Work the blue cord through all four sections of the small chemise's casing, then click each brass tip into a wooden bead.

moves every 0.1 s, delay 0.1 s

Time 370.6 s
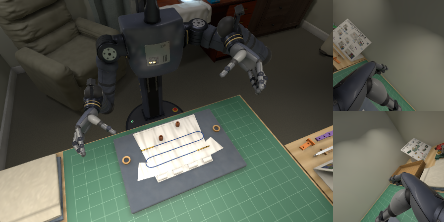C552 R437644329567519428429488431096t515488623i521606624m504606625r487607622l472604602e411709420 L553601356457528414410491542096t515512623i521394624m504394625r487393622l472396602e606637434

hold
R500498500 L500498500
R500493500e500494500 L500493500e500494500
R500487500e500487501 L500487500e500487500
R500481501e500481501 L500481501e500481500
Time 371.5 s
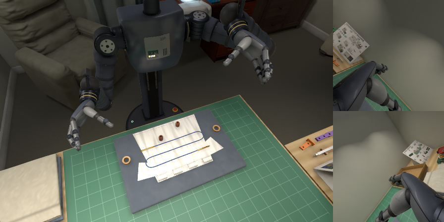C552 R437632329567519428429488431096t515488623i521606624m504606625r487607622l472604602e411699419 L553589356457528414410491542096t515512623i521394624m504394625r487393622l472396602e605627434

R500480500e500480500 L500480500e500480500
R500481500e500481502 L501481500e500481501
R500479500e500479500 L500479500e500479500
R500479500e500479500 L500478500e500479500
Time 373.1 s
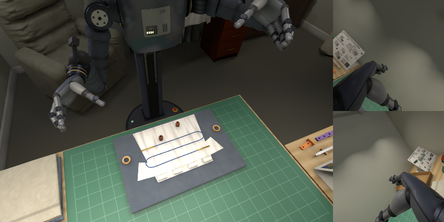C552 R437605329567519428429488431096t515488623i521606624m504606625r487607622l472604602e410669421 L553561355457528414410491542096t515512623i521394624m504394625r487393622l472396602e606597434

hold
B500500497
R500499500 B498500488
B496500474
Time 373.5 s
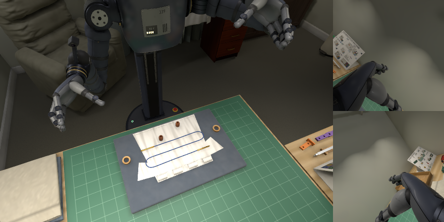C552 R437605330566519427428488431096t515488623i521606624m504606625r487607622l472604602e410669421 L552561355457528414410491543096t515512623i521394624m504394625r487393622l472396602e606597434

R498500501 L498500500 B494500460
B493500448
R497500501 L497499500 B491500439
L498499500 B490501432
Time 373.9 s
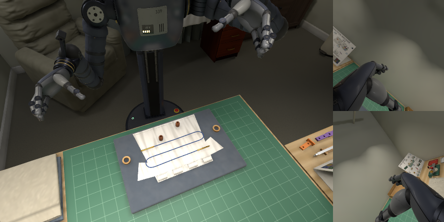C552 R417605339556519419420488441096t515488623i521606624m504606625r487607622l472604602e404669431 L535561349446528421416491554096t515512623i521394624m504394625r487393622l472396602e599597422

B489501428
R499499501 B489501426
B489501427
B490501430
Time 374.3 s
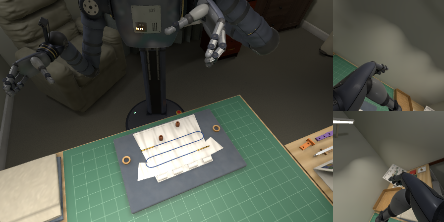C552 R386605360537519409409488460096t515488623i521606624m504606625r487607622l472604602e394669452 L504561344430528435430491571096t515512623i521394624m504394625r487393622l472396602e584597401

B491501437
B492500445
B493500456
R502500499 L502500500 B495500467
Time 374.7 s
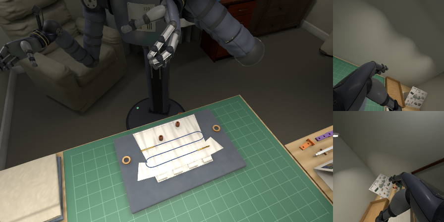C552 R365605383520519404403488478096t515488623i521606624m504606625r487607622l472604602e390669473 L478561345419528448444491583096t515512623i521394624m504394625r487393622l472396602e566597386

B497500480
hold
R502499498 L502501499
hold
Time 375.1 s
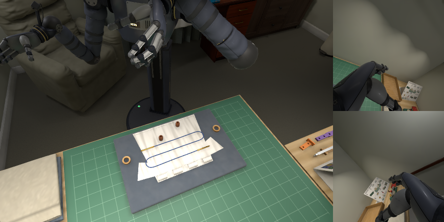C552 R361605390515519403402488483096t515488623i521606624m504606625r487607622l472604602e390669480 L471561346417528453449491585096t515512623i521394624m504394625r487393622l472396602e559597382

hold
hold
R499500501
hold
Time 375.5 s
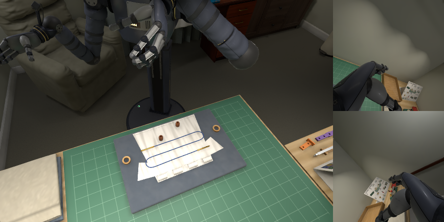C552 R361604389515519403402488483096t515488623i521606624m504606625r487607622l472604602e390669479 L472561346417528453449491585096t515512623i521394624m504394625r487393622l472396602e560597382

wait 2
Lm500503500
Li498500500m500520498r500513502l500503502
Li496500500m500547483r501546492l502524507
Li495500500m502556459r502562468l506556494
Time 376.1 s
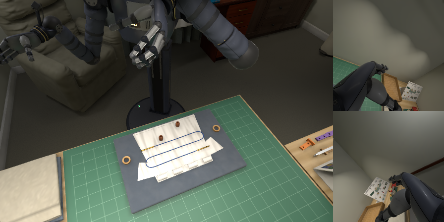C552 R361604389515519403402488482096t515488623i521606624m504606625r487607622l472604602e390669480 L472561346417528453449491585096t515512623i521394624m504399625r487395622l472396602e560597382

Li496500500m502541454r502551450l507562465
Lm502517466r501522455l504540454
Lr501505476l502511463
Lm500501495r501501493l501500487
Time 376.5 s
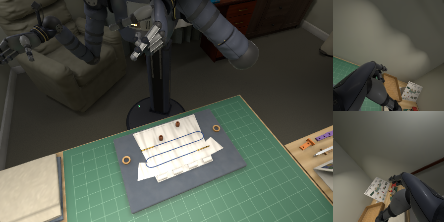C552 R361604389515519403402488482096t515488623i521606624m504606625r487607622l472604602e390669480 L472561346417528453449491585072t515512623i516395624m506456579r490460577l479462576e560597382

Lt500499500i500505501r501500495l501499494
L503505500500500499500t500490501i500515501
L506512500501500498500t500488502i500516498
L510518500501501497500t500486499i500513493
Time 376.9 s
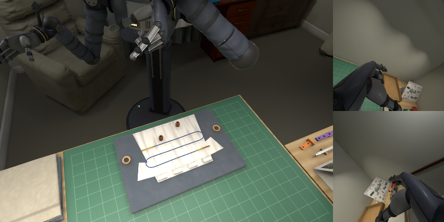C552 R361604389515519403402488482096t515488623i521606624m504606625r487607622l472604602e390669480 L472562346417529453448492585066t515510624i515401625m506457574r490460567l479461560e560598382

L512523501502501496500t500488494i501513483
L516530500503501495500t500489489i501511485
L518536500503502493500t501488484i501510490
L520539500504502491500t501489487i501510497e529509522
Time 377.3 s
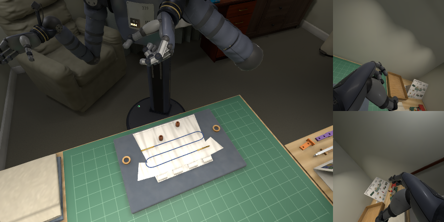C552 R361604389515519403402488482096t515488623i521606624m504606625r487607622l472604602e390669480 L478572346418535455449492586038t515492619i516421610m506457574r490460566l479461559e568603387

L521541500504502490500t501487492i501512500e529505524
L521542500504502488500t501490497i501511500e527504524
L521542500505502488500t501489499i500505500
L521541500506502488500i501504500
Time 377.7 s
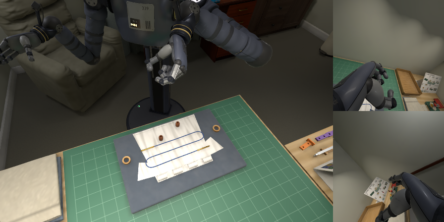C552 R361604389515519403402488482096t515488623i521606624m504606625r487607622l472604602e390669480 L487591346423549459451495587018t517478607i517434608m506457574r490460566l479461559e580606397

L521542501506503487500t500494500i500502500
L521542500506503486500t499502500
L521542500506502486500t500502499i501504498m500500499r500500499l500500499
L521542500506502486500t500499500i500501500m500499500r499500500l500500501
